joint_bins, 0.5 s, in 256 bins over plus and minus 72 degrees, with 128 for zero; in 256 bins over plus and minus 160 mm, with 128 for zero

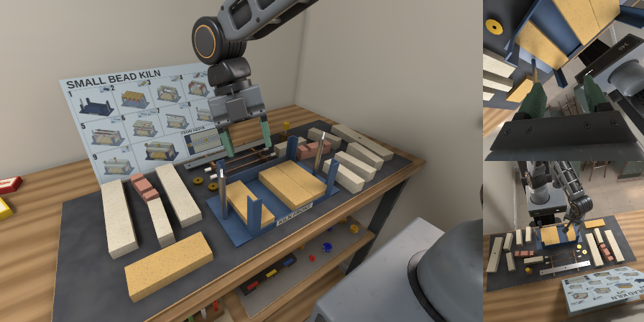R joints -22 21 98 3 81 53, 422 154 191, -34 -9 -94, -48 -84 25, 64. Torso joints 518. Base. Camera 109 360 410, 70 -43 -57, -53 -85 -1

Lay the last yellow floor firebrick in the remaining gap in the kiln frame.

102 128 131 130 105 207 174 128 128 128 128
